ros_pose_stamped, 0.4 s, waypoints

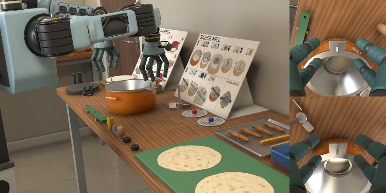R 562 -21 154, 0 0 -100, -99 -16 0, 53, tips 19 -35 131, 19 35 131, -19 35 131, -19 -36 131. L 517 252 170, 0 0 -100, 99 16 0, 53, tips 19 35 131, 19 -35 131, -19 -35 131, -19 35 131. Base. Camera -426 -1252 490, 58 77 -25, 78 -62 -8
right_pose: {position: {x: 0.5623, y: -0.0214, z: 0.1541}, orientation: {x: 0.763, y: -0.647, z: 0.002, w: 0.002}}
right_gripper: {position: 0.0529}
right_thumb: {thumb_x: 0.0186, thumb_y: -0.0346, thumb_z: 0.1312}
right_index: {index_x: 0.0186, index_y: 0.0345, index_z: 0.1308}
right_middle: {middle_x: -0.0186, middle_y: 0.0348, middle_z: 0.1309}
right_ring: {ring_x: -0.0186, ring_y: -0.0355, ring_z: 0.1313}
left_pose: {position: {x: 0.5175, y: 0.2516, z: 0.1702}, orientation: {x: 0.647, y: 0.763, z: -0.001, w: 0.002}}
left_gripper: {position: 0.0530}
left_thumb: {thumb_x: 0.0186, thumb_y: 0.0347, thumb_z: 0.1311}
left_index: {index_x: 0.0186, index_y: -0.0345, index_z: 0.1309}
left_middle: {middle_x: -0.0186, middle_y: -0.0346, middle_z: 0.1308}
left_ring: {ring_x: -0.0186, ring_y: 0.0347, ring_z: 0.1307}
base: {forward: 0.0000, left: 0.0000, turn_left: 0.000}

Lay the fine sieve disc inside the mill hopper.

right_pose: {position: {x: 0.5645, y: -0.0247, z: 0.1527}, orientation: {x: 0.763, y: -0.647, z: 0.000, w: 0.001}}
right_gripper: {position: 0.0534}
right_thumb: {thumb_x: 0.0186, thumb_y: -0.0348, thumb_z: 0.1312}
right_index: {index_x: 0.0186, index_y: 0.0349, index_z: 0.1308}
right_middle: {middle_x: -0.0186, middle_y: 0.0348, middle_z: 0.1308}
left_pose: {position: {x: 0.5195, y: 0.2488, z: 0.1692}, orientation: {x: 0.647, y: 0.763, z: -0.001, w: 0.000}}
left_gripper: {position: 0.0535}
left_thumb: {thumb_x: 0.0186, thumb_y: 0.0349, thumb_z: 0.1312}
left_index: {index_x: 0.0186, index_y: -0.0349, index_z: 0.1309}
left_middle: {middle_x: -0.0186, middle_y: -0.0347, middle_z: 0.1310}
left_ring: {ring_x: -0.0186, ring_y: 0.0356, ring_z: 0.1308}
base: {forward: 0.0408, left: -0.0608, turn_left: 0.000}
